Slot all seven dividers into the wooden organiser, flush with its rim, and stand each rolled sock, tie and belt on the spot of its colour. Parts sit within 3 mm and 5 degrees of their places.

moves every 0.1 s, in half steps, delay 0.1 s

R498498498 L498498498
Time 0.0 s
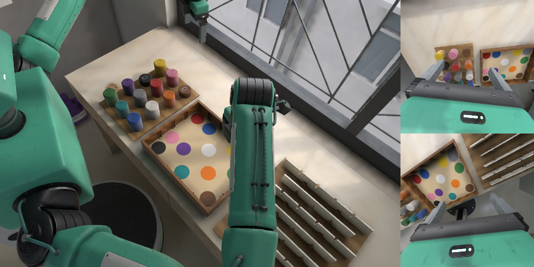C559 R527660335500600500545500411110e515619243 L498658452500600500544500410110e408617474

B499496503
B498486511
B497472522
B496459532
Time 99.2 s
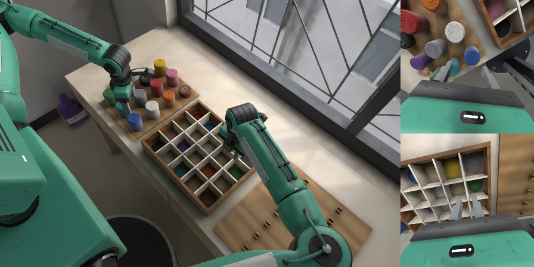C559 R532704356500600501569500428024e560645267 L439704403500600501496501400072e351627427

R543454419 L502530484e513512508
R549480406 L501518494e510502503
R553490402 L500508498e506500501
R551490402
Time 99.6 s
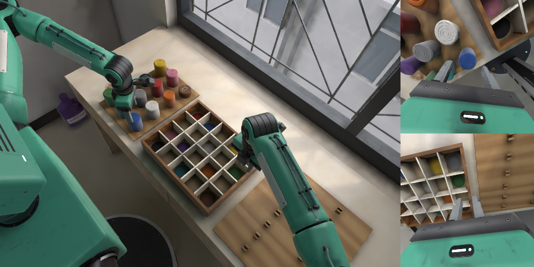C559 R541696338500600501569501428024e563641250 L439711400500600501496501400072e354629428

R551488404
R551490402
R551490404e485506405
R550490408e481506408
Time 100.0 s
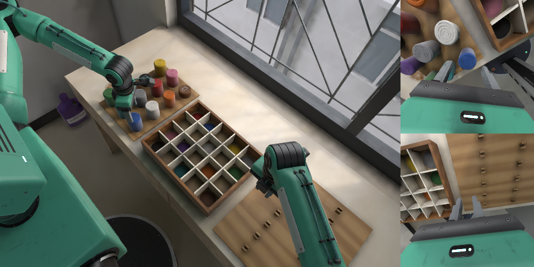C559 R553694317500600501569501428024e562643226 L440711400500600500496500400072e354629428

R543490417498498500500e480504426
R536492428
R528492443
R522494456
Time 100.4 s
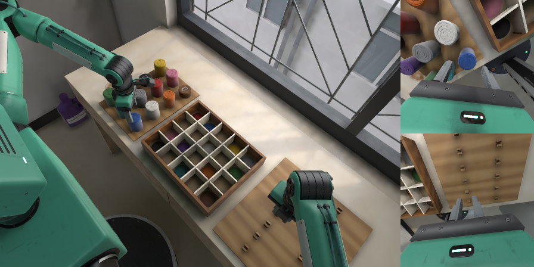C559 R562693300500600501570501428024e557644208 L440710400500600501496501400072e354630428

R516496469
R507498481
R503498492
hold
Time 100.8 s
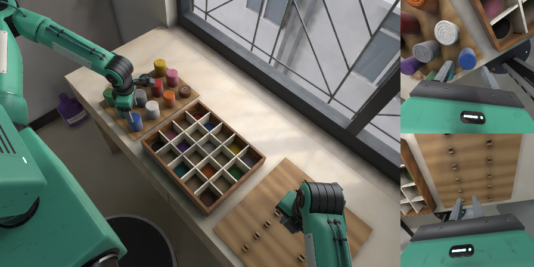C559 R565692294500600500570500428024e554645202 L440710400500600501496501400072e354630428

hold
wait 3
R496498501 L496500501
hold
hold
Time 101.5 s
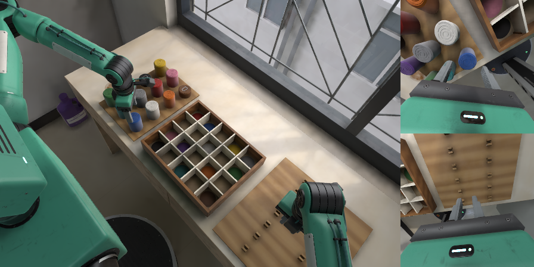C559 R565692294500600500570500428024e554645202 L439711401500600501496501400072e354630428

hold
R498498498 L498512500
L498528500e505520507
L498540498e508536511
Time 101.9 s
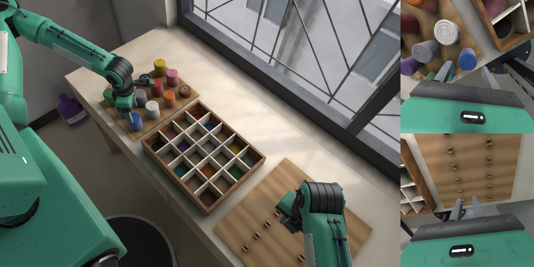C559 R565692294500600500570500428024e554645202 L439713401500600501496501400072e354630429

L498546498500500500492
L498538500
L498524498
L498508498
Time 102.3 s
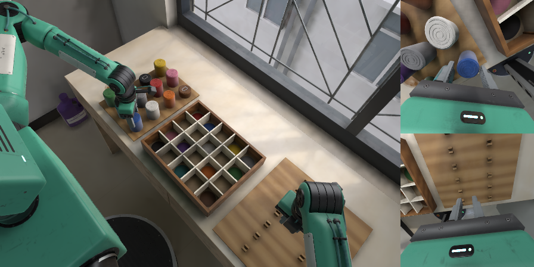C559 R565692294500600500570500428024e554645202 L439721401500600500496500400064e356636430

hold
hold
L498498498500500500482
hold
hold
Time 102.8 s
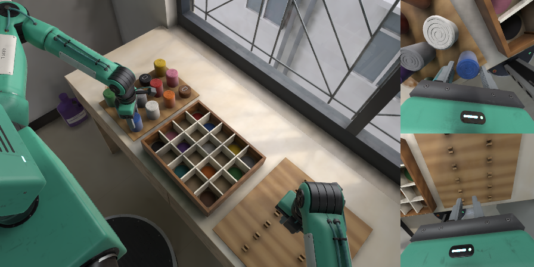C559 R565692294500600500570500428024e554645202 L439722401500600500496500400064e356637430

hold
hold
L500500500500500500492
hold
hold
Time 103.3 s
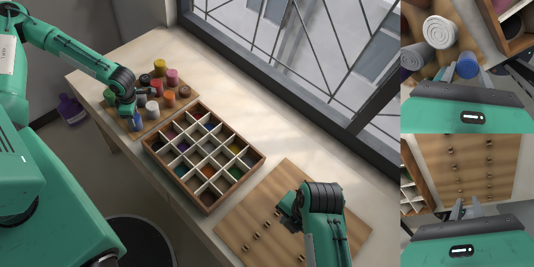C559 R565692294500600500570500428024e554645202 L439722400500600500496500400052e356637430

hold
L498484500
L498466500500500498500
L498438498
L502416498e491470491
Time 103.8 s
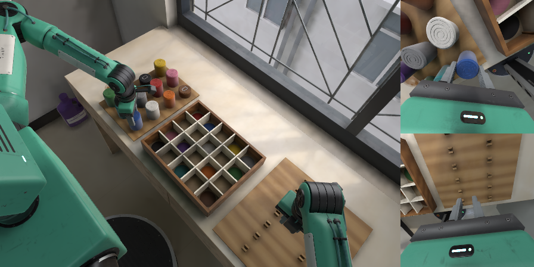C559 R565692294500600500570500428024e554645202 L439719401500600500496500400052e355636430

L522406497e513456494
L544414498e542454498
L575446500e577460505
L599476502e606466507
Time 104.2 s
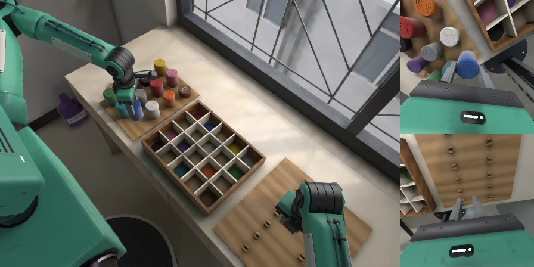C559 R565692294500600500570500428024e554645202 L444700400500600500496500400052e357628429

L607496501
L607498499
L607498499
L607498501
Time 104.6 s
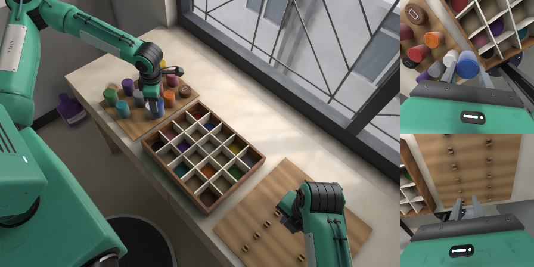C559 R565692294500600500570500428024e554645202 L467698400499600500496500400052e380623429

L609500501e605500485
L609500503e604502479
L605498503e601504474
L601502502
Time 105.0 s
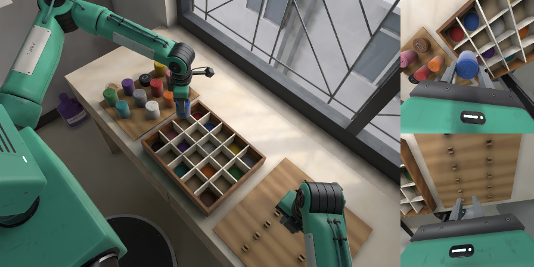C559 R565692294500600500570500428024e554645201 L491698400500600500496500400052e403622426

L589508502
L571518502
L545530504
L519538503
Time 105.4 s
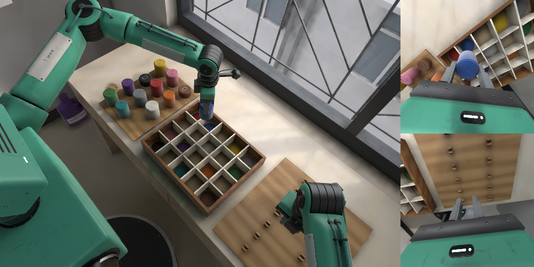C559 R565692294500600500570500428024e554645201 L511700400500600500496500400052e421625420

L505530503
L498518500e512506496
L496508499e506500497
hold
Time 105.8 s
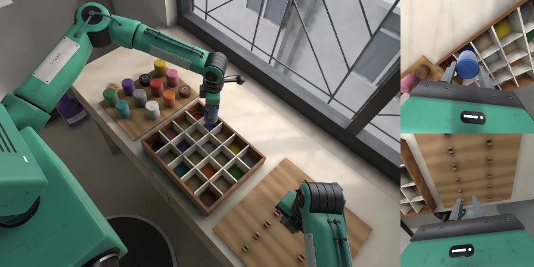C559 R565692294500600500570500428024e554645201 L514706400500600500496500400052e424629419

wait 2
R496498501
L498498500
L498504500
L498516500
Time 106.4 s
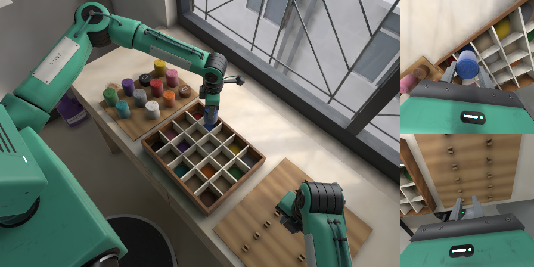C559 R565692294500600500570500428024e554645201 L514707400500600500496500400052e424629419

L496532501
L496548501
L498552500
L498548498
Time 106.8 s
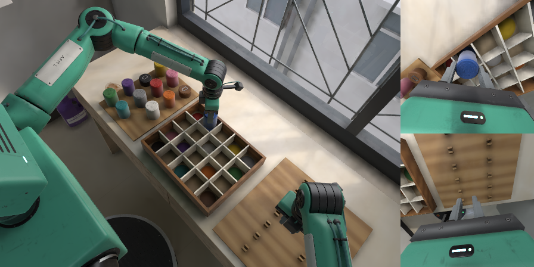C559 R565692294500600500570500428024e554645201 L514715400500600500496500400052e425633420

L496538499e510520499
L496524501e510510497
L498510500
L498502500
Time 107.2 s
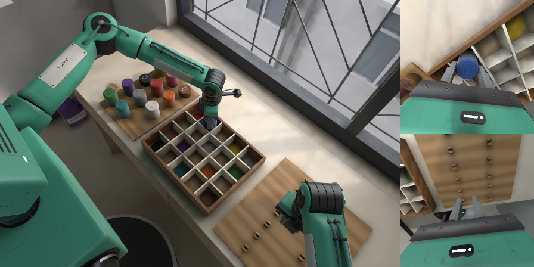C559 R565692294500600500570500428024e554645201 L514723400500600500496500400052e427637420

hold
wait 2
L498498500500500500512
hold
hold
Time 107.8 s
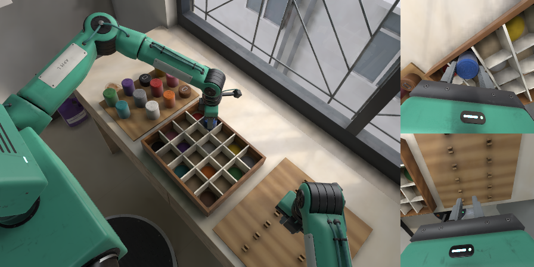C559 R565692294500600500570500428024e554645201 L514723400500600500496500400055e427637420

hold
L496496501
L496484501
L496466501
L492440499
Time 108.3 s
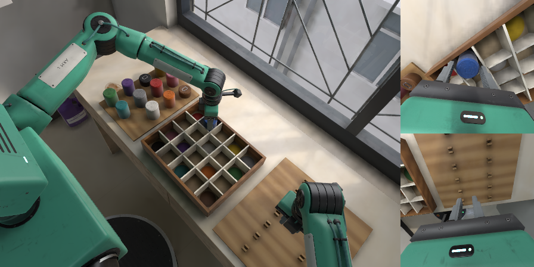C559 R565692294500600500570500428024e554645201 L514722400500600500496500400064e427636420

L480420503
L447430511e450458515
L416456520500500500503e425464525
L396480525
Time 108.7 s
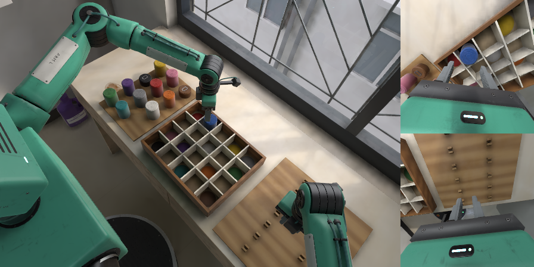C559 R565692294500600500570500428024e554645201 L509708401500600500496500400064e420629422

L391494527
L391500527
L392500525500500500503e398502520
L392498525e399498512
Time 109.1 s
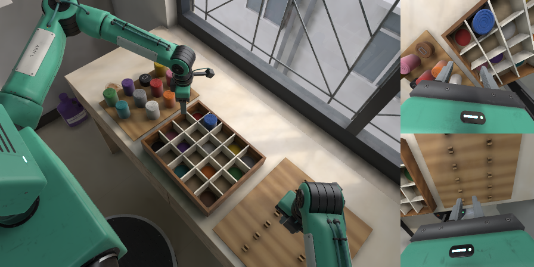C559 R565692294500600500570500428024e554645201 L486705407501600500496500400067e397627428

L396498523
L406500521498500502500
L420504519
L443514514
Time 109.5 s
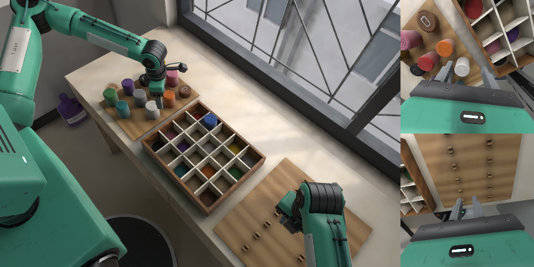C559 R565692294500600500570500428024e554645201 L464705413501600500496500400070e375628431

L463524509
L480524503
L492516501
L498508498
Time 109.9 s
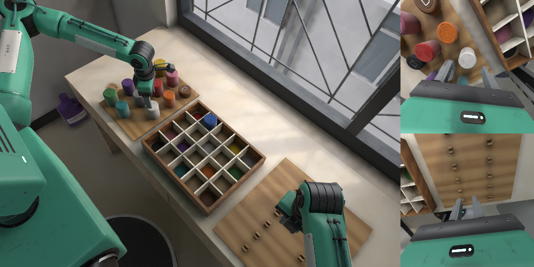C559 R565692294500600500570500428024e554645202 L456710416500600500496500400070e366631431

Le506492499
hold
hold
L498512500
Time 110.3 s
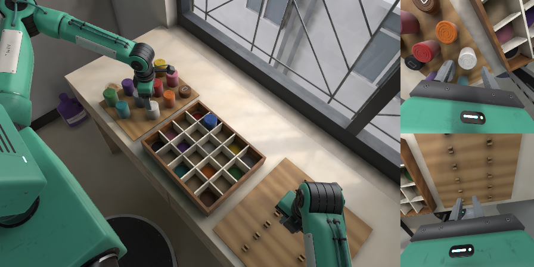C559 R565692294500600500570500428024e554645202 L455711415500600500496500400070e366631431

L498528498
L498540498
L498546498502500500494
L498538498
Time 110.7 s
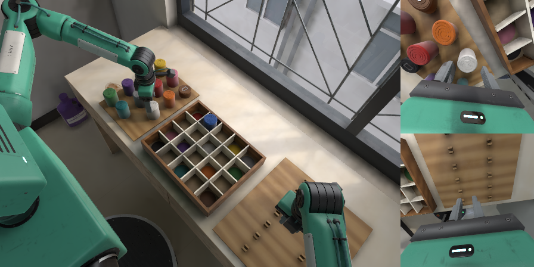C559 R565692294500600500570500428024e554645202 L455716415500600500496500400070e367633432

L498522498
L500508500
L500502500
hold
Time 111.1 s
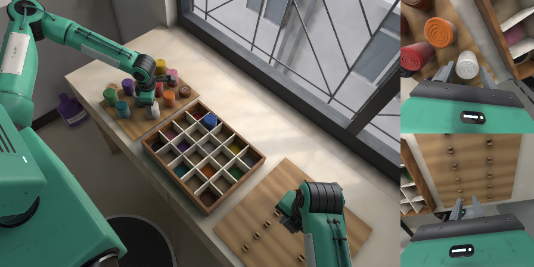C559 R565692294500600500570500428024e554645202 L455722415500600501496501400064e369636432

L498498498500500500460
L498498498500500500460
L498498500500500500460
L498498500500500500490
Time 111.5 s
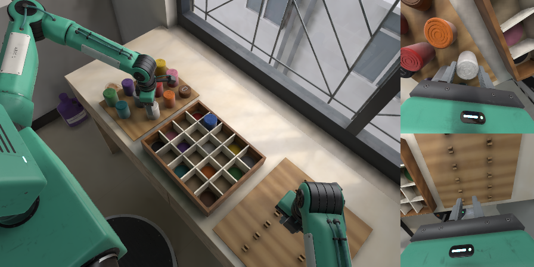C559 R565692294500600500570500428024e554645201 L455722415500600501496501400052e369636432

L498498498500500500490
L498498498500500498490
hold
L498498500500500500500
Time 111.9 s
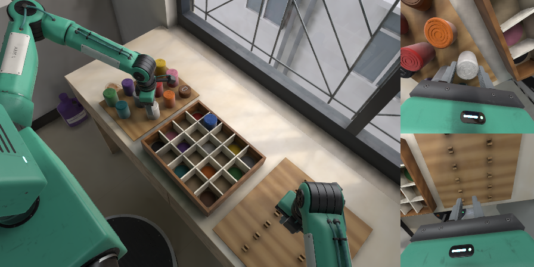C559 R565692294500600500570500428024e554645202 L455722415500600500496500400052e368636432

hold
hold
hold
L500486498
L500468498
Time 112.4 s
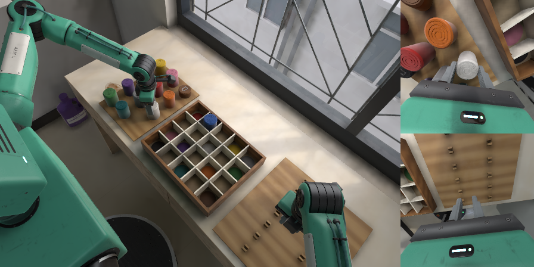C559 R565692294500600500570500428024e554645202 L455722415500600500496500400052e369636432

L498440498e493476495
L499418496e491462491
L512408488
L529414478
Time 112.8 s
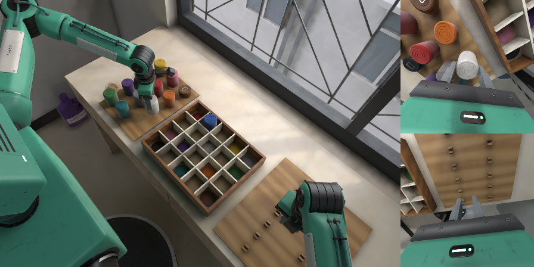C559 R565692294500600500570500428024e554645202 L456711415500600501496501400052e366631431

L555442462
L578474449e592472497
L587492441e606476493
L587496441e605482487
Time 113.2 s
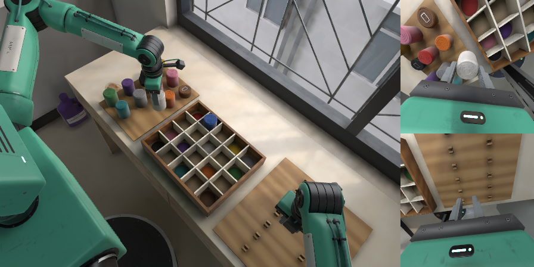C559 R565692294500600500570500428024e554645202 L467698407500600500496500400052e378623430

L584498440e605490483
L584498440e602496480
L585498442e601498474
L587500441e600500468
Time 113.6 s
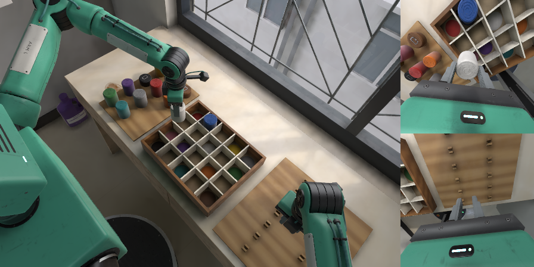C559 R565692294500600500570500428024e554645202 L486698394500600501496501400052e401620426

L585498442e596502464
L579500444e590508463
L568508452e578512465
L554518464e563518471
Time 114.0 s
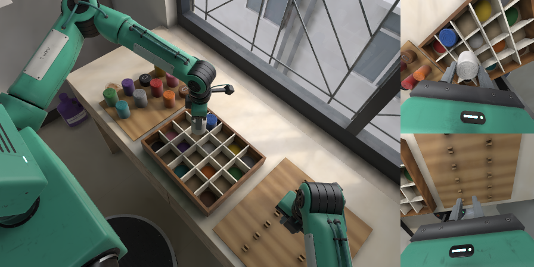C559 R565692294500600500570500428024e554645201 L505698381500600500496500400052e422620418

L533528477e542520482
L513534490e523520493
L502528498
L498518498
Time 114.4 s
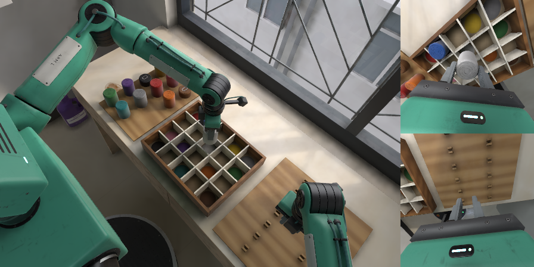C559 R565692294500600500570500428024e554645202 L513704375500600500496500400052e431624413

hold
hold
hold
hold
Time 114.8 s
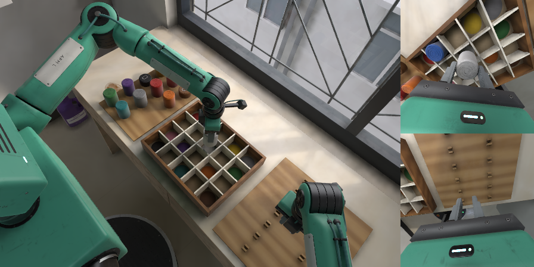C559 R565692294500600500570500428024e554645201 L514707375500600500496500400052e432625413

hold
hold
L496498503
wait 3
L496512499
L495526497
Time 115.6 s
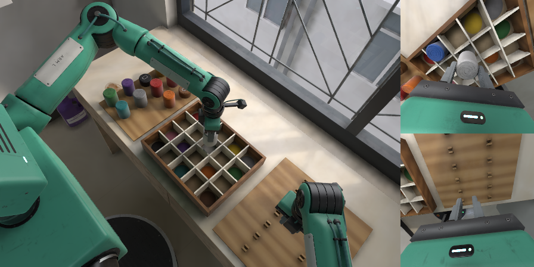C559 R565692294500600500570500428024e554645201 L513707375500600500496500400052e431625414

L495542497
L498550498
L498552500e514528498
L498546500e510522499
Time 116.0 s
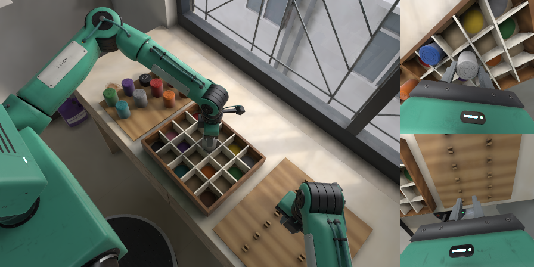C559 R565692294500600500570500428024e554645201 L513715375500600500496500400052e433630414

L496530501
L496516501
L498508500
L498502500
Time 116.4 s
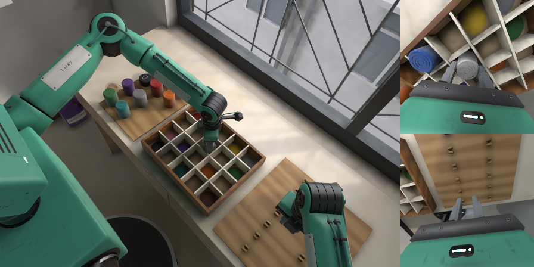C559 R565692294500600500570500428024e554645201 L513723375500600500496500400052e434633414

hold
hold
L498500500500500500512
hold
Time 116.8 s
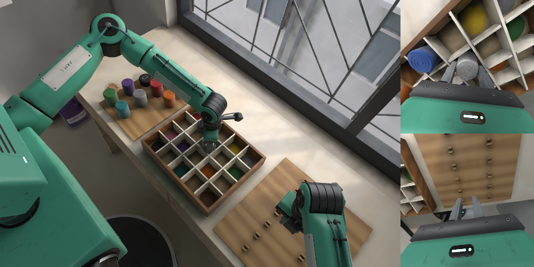C559 R565692294500600500570500428024e554645201 L513723375500600500496500400052e435634414

hold
hold
L498490500
L498476500
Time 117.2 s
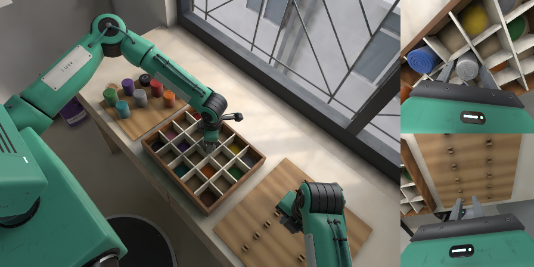C559 R565692294500600500570500428024e554645202 L513723375500600500496500400064e435634414

L496454501
L492428503e486464500
L479422521e465460511
L458438548e445470524
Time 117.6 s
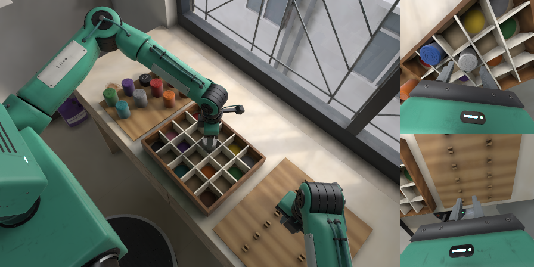C559 R565692294500600500570500428024e554645201 L513712376500600500496500400064e432629414

L442464573e428488536
L433486582e421498539
L431496584e420502535
L431498586e420506531
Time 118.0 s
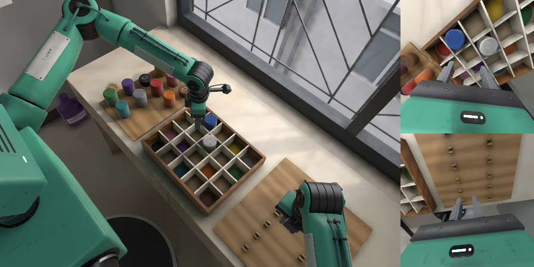C559 R565692294500600500570500428024e554645202 L500705392500600500496500400064e417624421

L433498584500500500503e423508527
L433500584e424508523
L433500584
L433500582
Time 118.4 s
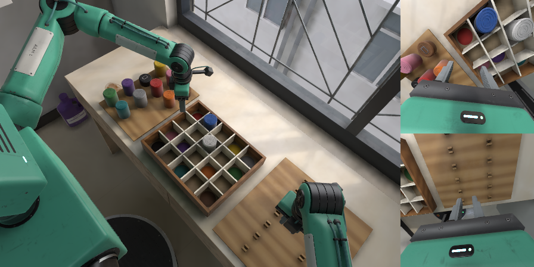C559 R565692294500600500570500428024e554645201 L486705411500600500496500400067e399625428

L438498575
L447500566e449510507
L459508552e466510505
L471520534e478510503
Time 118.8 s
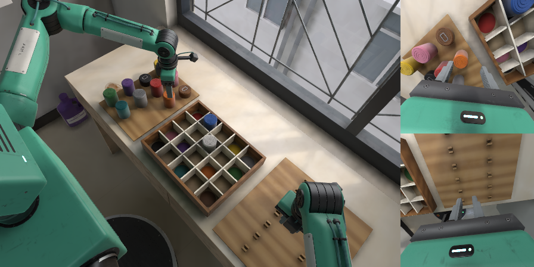C559 R565692294500600500570500428024e554645201 L474706427500600500496500400067e384628431

L482524519e492512503
L493518507
L496512503
hold
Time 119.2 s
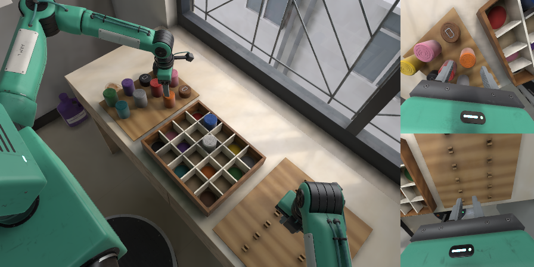C559 R565692294500600500570500428024e554645201 L471710431500600500496500400067e380631431

hold
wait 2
L500498498
hold
L500498498
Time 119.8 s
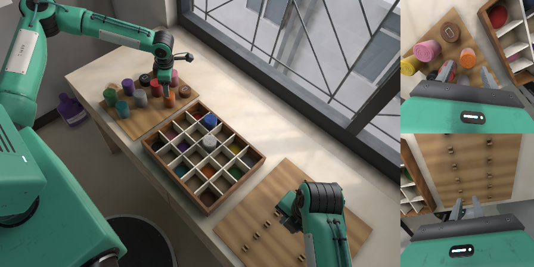C559 R565692294500600500570500428024e554645201 L471711431500600500496500400067e381631432

hold
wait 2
L498512498
L497528496
L497542496
